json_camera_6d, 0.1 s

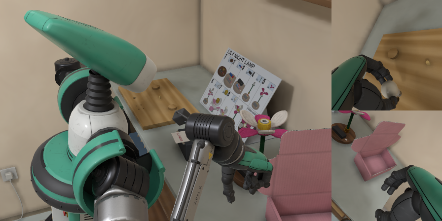R 154 166 762, 3 88 47, 81 -30 50, 37, tips 15 21 124, 24 73 126, 6 73 126, -10 40 66, -21 39 60. L -136 -133 1823, 3 88 48, -40 45 -80, 28, tips 15 -25 124, 24 -68 125, 6 -68 125, -9 -40 59, -21 -40 54. Base. Camera 1649, -4 -88 -47
{"right": {"position": [0.154, 0.166, 0.762], "rotation": [-0.585, -0.363, 0.725, 0.810, -0.299, 0.504], "gripper": 0.037, "thumb": [0.015, 0.021, 0.124], "index": [0.024, 0.073, 0.126], "middle": [0.006, 0.073, 0.126], "ring": [-0.010, 0.040, 0.066], "little": [-0.021, 0.039, 0.060]}, "left": {"position": [-0.136, -0.133, 1.823], "rotation": [0.916, 0.167, -0.364, -0.400, 0.451, -0.798], "gripper": 0.028, "thumb": [0.015, -0.025, 0.124], "index": [0.024, -0.068, 0.125], "middle": [0.006, -0.068, 0.125], "ring": [-0.009, -0.040, 0.059], "little": [-0.021, -0.040, 0.054]}, "base": [0.000, 0.000, 0.000]}

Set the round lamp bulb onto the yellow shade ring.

{"right": {"position": [0.155, 0.166, 0.762], "rotation": [-0.585, -0.364, 0.725, 0.810, -0.299, 0.504], "gripper": 0.037, "thumb": [0.015, 0.020, 0.125], "index": [0.024, 0.072, 0.126], "middle": [0.006, 0.072, 0.126], "ring": [-0.010, 0.040, 0.066], "little": [-0.021, 0.039, 0.060]}, "left": {"position": [-0.098, -0.153, 1.784], "rotation": [0.933, 0.148, -0.329, -0.360, 0.458, -0.813], "gripper": 0.013, "thumb": [0.017, -0.039, 0.121], "index": [0.023, -0.061, 0.123], "middle": [0.006, -0.062, 0.123], "ring": [-0.010, -0.041, 0.057], "little": [-0.021, -0.040, 0.052]}, "base": [0.000, 0.000, 0.000]}
